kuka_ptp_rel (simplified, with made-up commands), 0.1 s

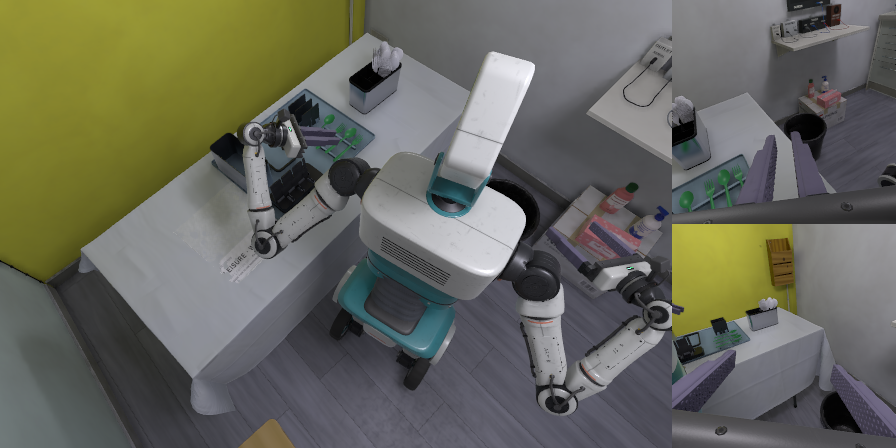R joints -33 34 85 141 -46 89 -17, 244 -288 1106, 59 74 -32, 71 -66 -23, 128. L joints -45 23 95 130 -52 97 -45, 206 399 1048, 73 -53 -44, -59 -81 0, 20. Torso joints 333. Base. Camera -444 -54 1990, 38 27 -88, 55 -83 -1

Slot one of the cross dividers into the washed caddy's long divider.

SET_base({forward 0.0, left 0.0, turn_left 0.53})
